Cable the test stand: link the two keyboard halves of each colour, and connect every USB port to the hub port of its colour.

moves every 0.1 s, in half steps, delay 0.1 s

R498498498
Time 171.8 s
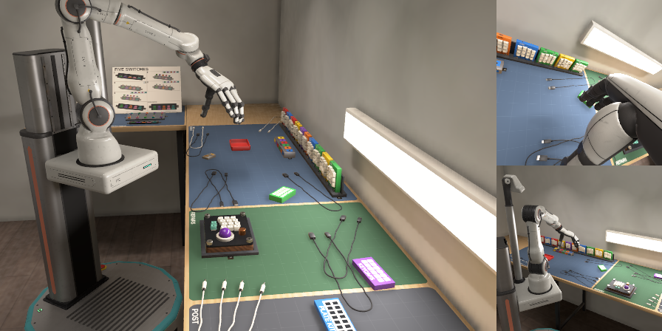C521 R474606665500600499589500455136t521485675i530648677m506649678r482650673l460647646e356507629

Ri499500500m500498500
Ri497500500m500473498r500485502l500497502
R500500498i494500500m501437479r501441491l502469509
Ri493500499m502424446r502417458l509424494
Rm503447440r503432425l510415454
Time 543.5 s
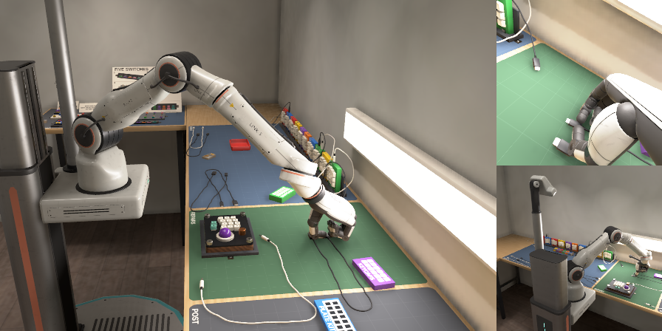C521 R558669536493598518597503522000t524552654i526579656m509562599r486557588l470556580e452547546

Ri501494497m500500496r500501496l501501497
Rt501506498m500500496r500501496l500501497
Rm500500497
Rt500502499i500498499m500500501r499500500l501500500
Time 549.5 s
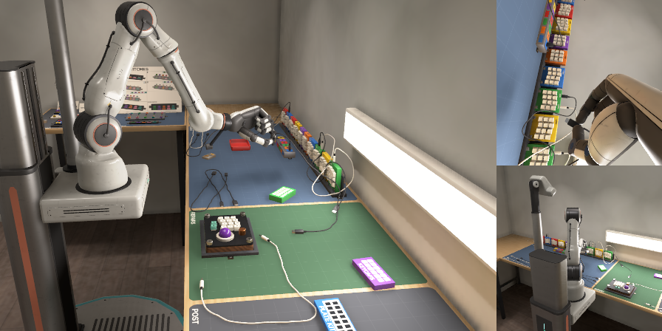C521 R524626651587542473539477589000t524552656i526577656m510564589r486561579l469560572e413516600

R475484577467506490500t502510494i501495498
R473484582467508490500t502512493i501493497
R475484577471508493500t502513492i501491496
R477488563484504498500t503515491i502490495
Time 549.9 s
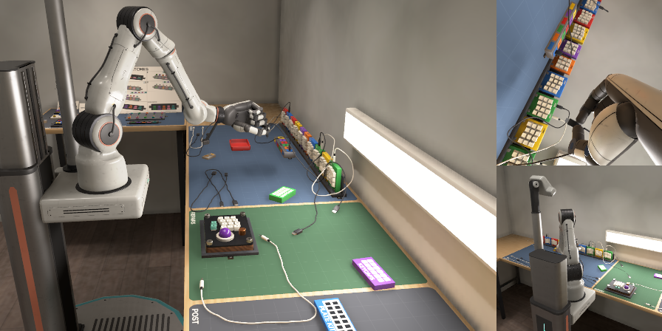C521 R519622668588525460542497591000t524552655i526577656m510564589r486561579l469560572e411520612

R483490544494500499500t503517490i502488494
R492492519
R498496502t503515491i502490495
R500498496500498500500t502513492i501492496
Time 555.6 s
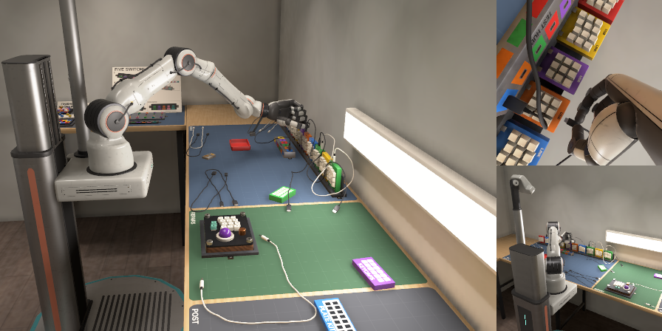C521 R566632722580520444557503582000t526553655i531577656m510564589r485561580l468559573e435555668

Rr500501499
R500498498t504524485i501483491m500501498r500501498l500501498
R498498498t503520487i501488494r500502498
Rt503518489i500490496r500501499
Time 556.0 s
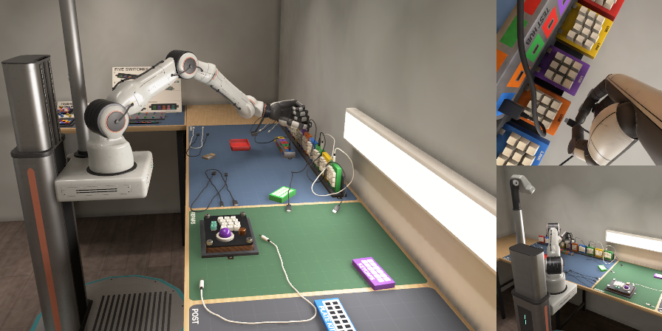C521 R568633722580520443558502582000t525552656i528577656m510564588r486562578l468560571e436558669

Ri501490496m500500501l501500501
hold
R500498498499494494500
R500500498497490488500r500499501
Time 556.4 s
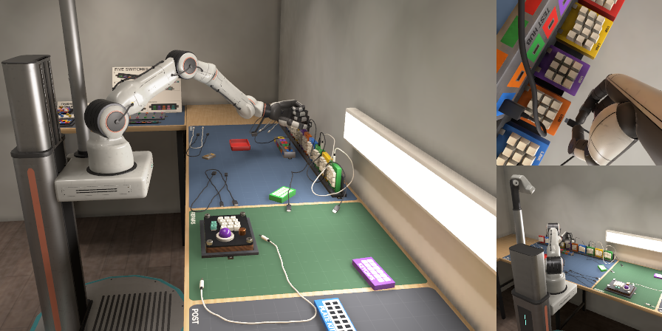C521 R568633722580520444557502582000t525552656i527577657m510565588r486562578l468560571e436558669

R500504498497492490500t504520487i502487494
R500504500t504521486i502486493
R500502498t503518488i500490495r499500499
R498500498
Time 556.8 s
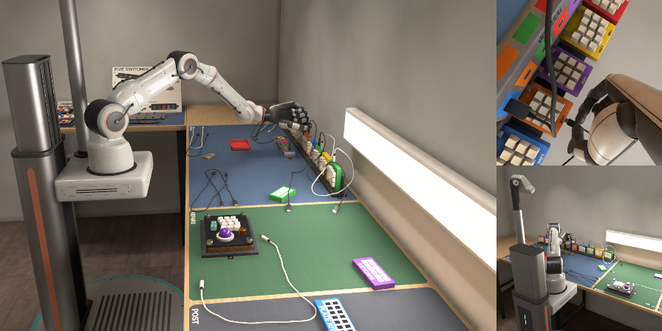C521 R568634723584515447553501585000t526552656i528577657m510565588r486561579l468560572e436559668

Ri501490496
R496498498
R496498498
R496498497
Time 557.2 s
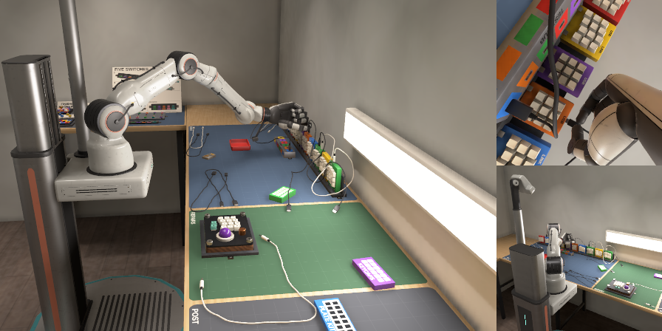C521 R568634723584515447553501585000t526552656i526577657m510565588r485561579l468560572e436559668

R496498497
R496498498
hold
R498500498
R500502498
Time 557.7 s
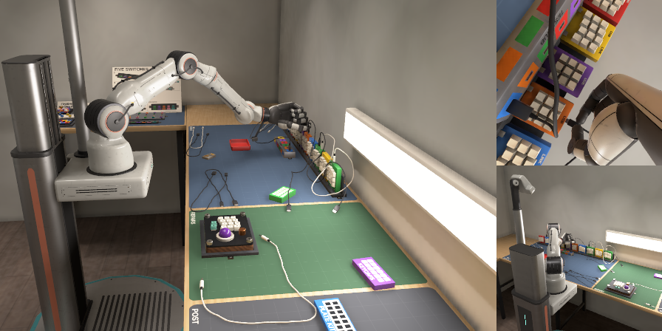C521 R568634723584515447553501585000t526552656i526577657m510565588r485561579l468560572e436559668

Rt503519487r500500501
R500504498t503522485i502486494
R500508498t504525482i504483491
R500510498t504528480i504480489l501499500
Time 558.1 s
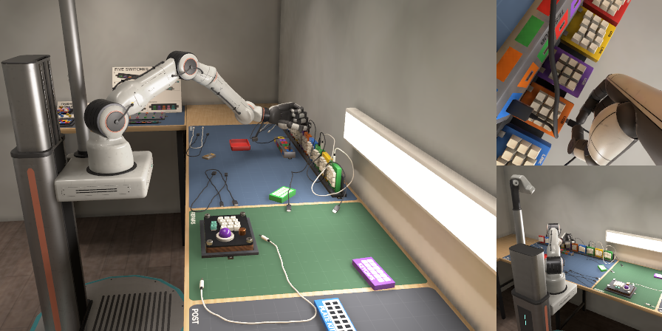C521 R568634723584515447553501585000t525552656i526577657m510565588r485561579l468560572e436559669

R500512496t505531478i505478487r500500499
Rt506533476i506475485
hold
Rt506533475
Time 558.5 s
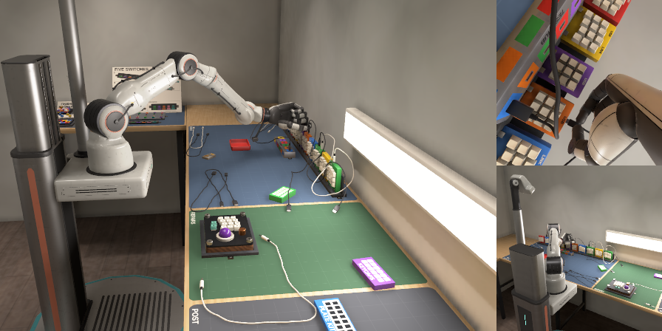C521 R568634723584515447553500585000t525553656i526577657m510565588r485561579l469559572e437559669

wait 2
R498504496
R498494496
R500492498500496504500
R500490498503492510500i505476486
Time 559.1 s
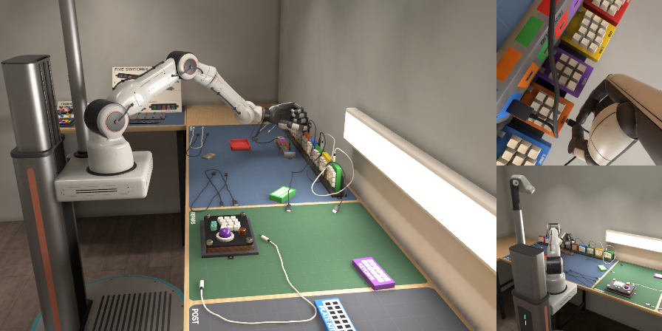C521 R568634723584515447553501585000t525553656i526577657m510565588r486561579l469559572e436559668

R498492496t504529479i504480489r500501499l500501500
R498498496t504529478i504479488
R498504498t504527480i504482490
R500502498t503523483i502486493m500501498r500501498l500501499
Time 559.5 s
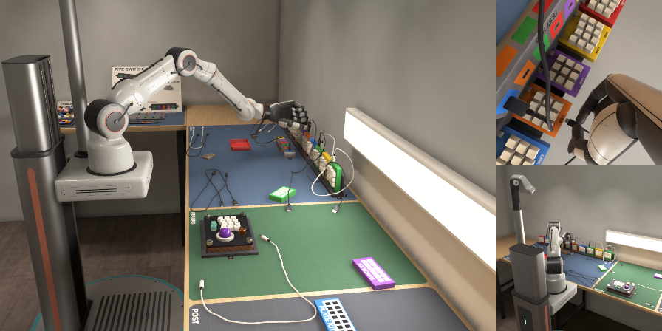C521 R568634723585520450550502586000t525553656i527577657m510565588r486562579l468560571e436555666

R498500498t503519486i502490496
R498500496t503518487i502491497m499500500r500500499l501500500
R496500497t503519486i502490496r500499501
Rt503522484i502486494m500499502l501499501
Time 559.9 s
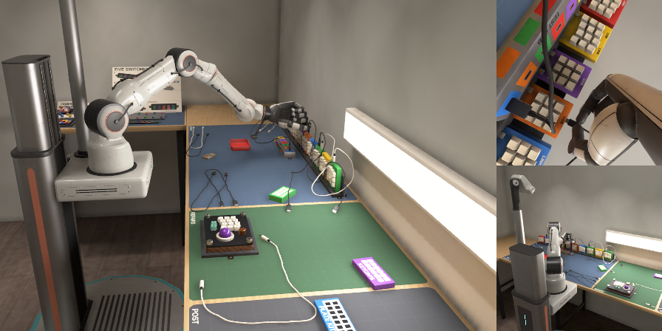C521 R568634723585519450550502586000t525553656i526578657m509565587r486562577l468561570e436556667

R496500497t504525482i503483491l501499501
Ri504482491
R498500498t503522485i502486494m500500499r499501499
Rt503518488i502490497l500501500
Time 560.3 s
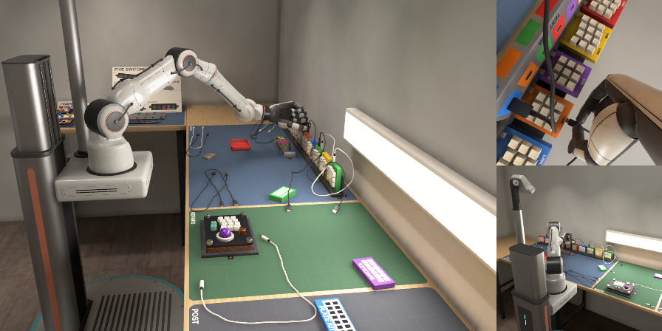C521 R567635723585520450550502586000t525553655i526578657m509564588r486561579l468559571e436555667

R500502498t503519487i502489496
R502504498t504522485i503486494m500500501r500499500l501500500
R500506498t504525482i503483491l501499501
R498506498t505527481i504480489
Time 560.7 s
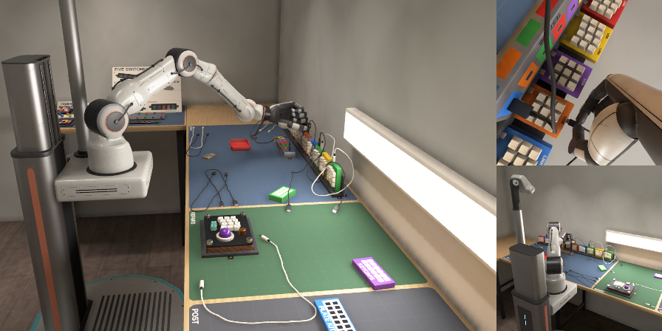C521 R568635723585519450550502586000t525553655i527578657m509564588r485562578l468560571e436556667

R498508498t506529478i502477486
Rt507532476i502474484
R498506498i505475485
hold
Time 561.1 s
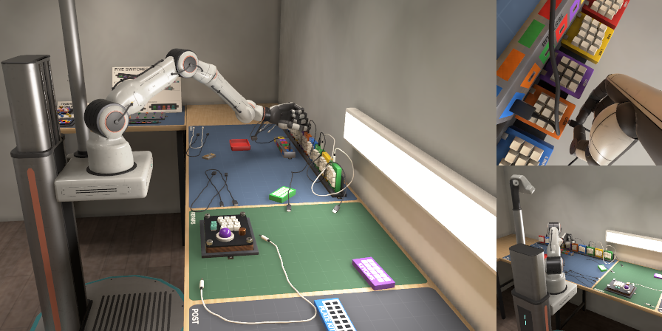C521 R568636723585519450550502586000t522553655i526578657m509564589r485561579l468559572e436557667

Ri505475485
R500506498
hold
R500506498502502500500
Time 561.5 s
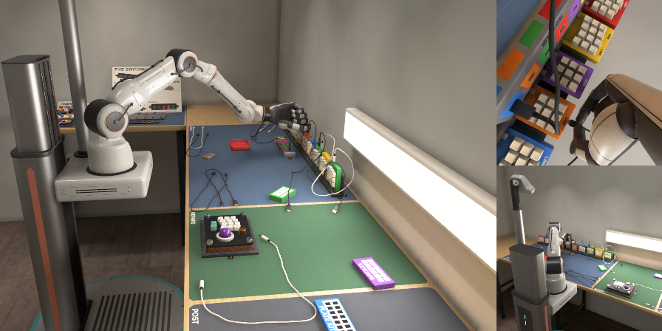C521 R568636723585519450550502586000t522554655i526578657m509564589r485561579l468559572e436557667

R498508496504504498500
R498510496506506497500
R500510498506506497500
R498512498506506497500
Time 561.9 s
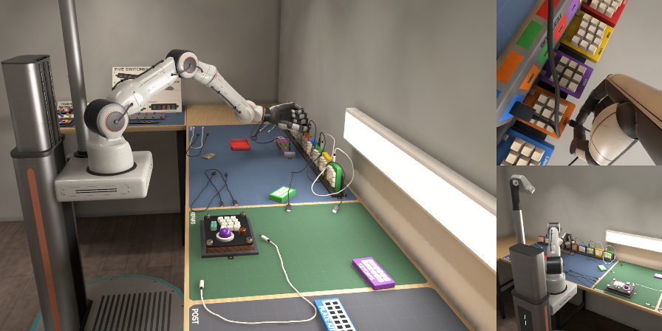C521 R568636723584520449552499585000t522554655i526578657m509564589r485561579l468559572e436558668

R498514498505506495500
R498514498504504498500
R498516498
hold
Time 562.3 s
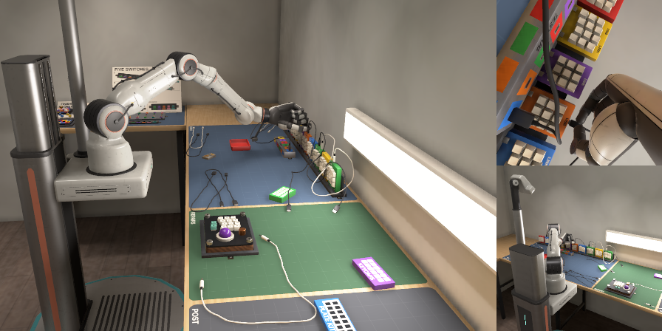C521 R568636722582519446555495583000t522554655i526578657m509564589r485561579l468559572e437560669

hold
R500512498
R500508498
R500508496500496500500t510532475
R498508496500490500500
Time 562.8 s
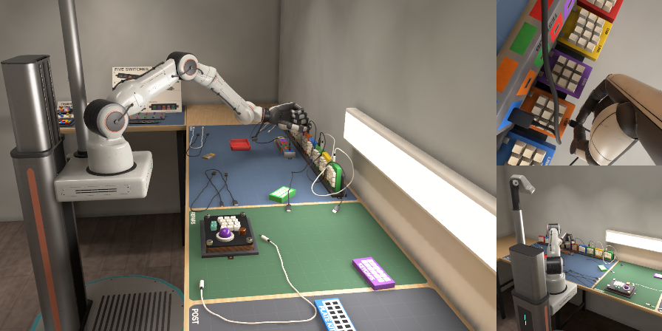C521 R568636722582520446555495583000t522554655i526578657m509564589r485561579l468559572e437559669

R498508496500488500500
R498508496500488500500
hold
R500510498
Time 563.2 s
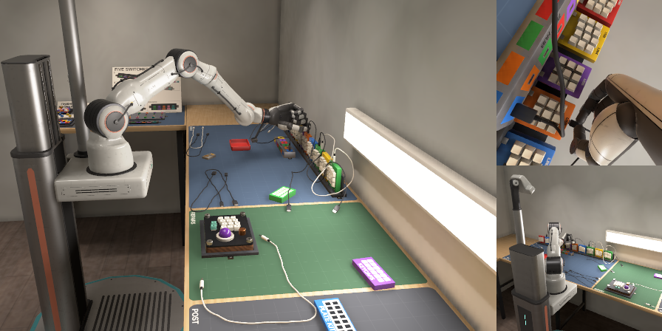C521 R567636722586519453548495587000t522554655i526578657m509564589r485561579l468559572e437556666

R500512498
R498514498
R498516498
hold
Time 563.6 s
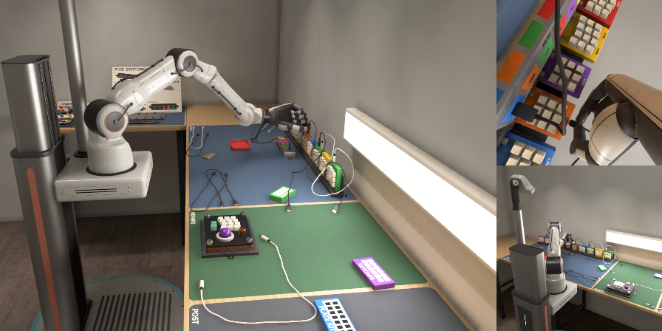C521 R568636722587519454548495588000t522554655i526578657m509564589r485561579l468559572e437556666

R500516498
hold
hold
R498506498
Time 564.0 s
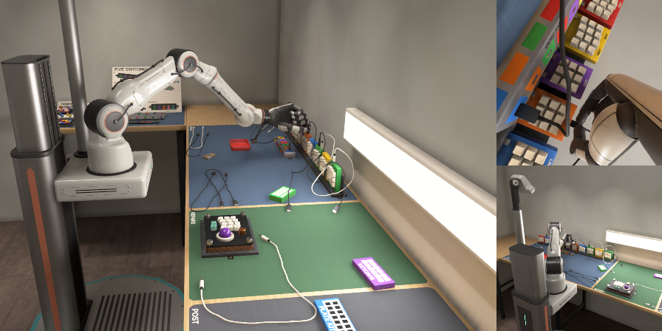C521 R568637722587519454548495588000t522554655i526577657m509564589r485561579l468559572e437557666

R498502498
R498500498
R498498498t510533474i505476486
R498496498
R500494498
hold
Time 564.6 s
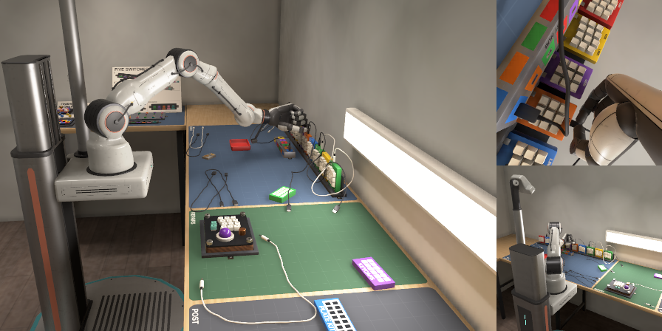C521 R567637722586520454548496588000t523554655i526578657m509564589r485561579l468559572e437556666

hold
R498496500t505518489i502487494
R498498500t499500500i500499500
Rt500499500i500501500
R500498498t500498500i500502500
Rt501498499i500503500
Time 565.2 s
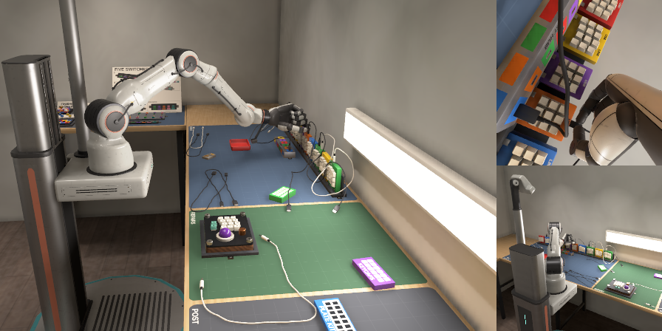C521 R567637723587520454548495588000t522552656i526578657m509564589r485561579l468559572e437556666

R498498496t501497499i500503500
R492496501t501494500i499507500m500498506r500498505l501498505
R483494506t501496500i499505500m500497510
R475488511t501499500m500497511r500497509l501497508
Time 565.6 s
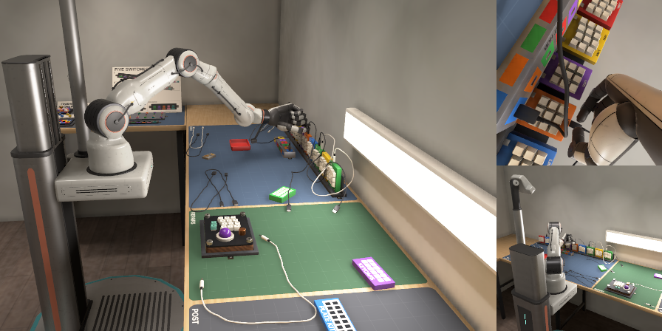C521 R567637723587520454548495588005t523547655i526584657m509563592r486560582l469558575e437556666

R467482512m500500509r500499506l501499505
R458470519m500500503r500500503l501500504
R452462522m499500503r500500503l501500502
R467472514m499501503r500500503l501500502
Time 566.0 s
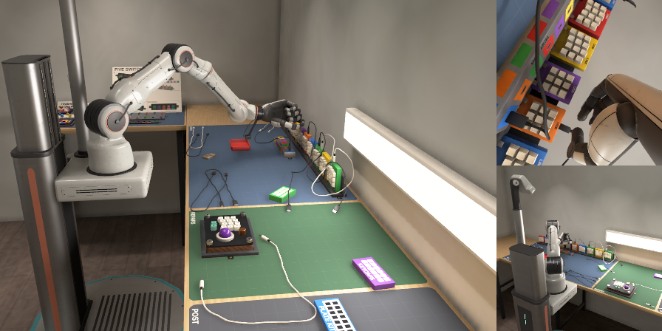C521 R559632727587520454547495588005t524547655i525586657m509561602r486558589l469556581e433552667

Rm500501503r500500503l500500502
Rm500501502r500500503l500500502
R500498496500500500500i500500499r500499502
hold
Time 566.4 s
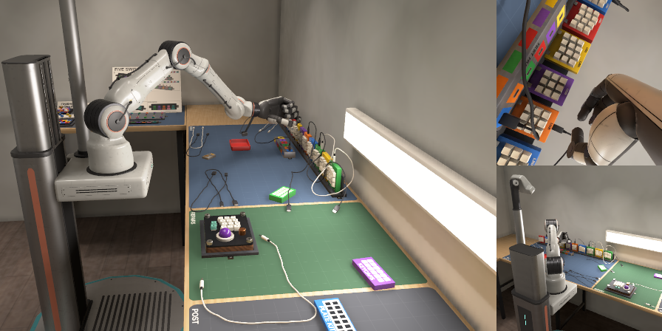C521 R557630728587520454548495588005t524547655i525586657m509562605r486558593l469556584e430549668

R496496497t500498500i500502500
R481492492498498502500t500495500i499505500
R462486483497496504500
R447482458503494506500
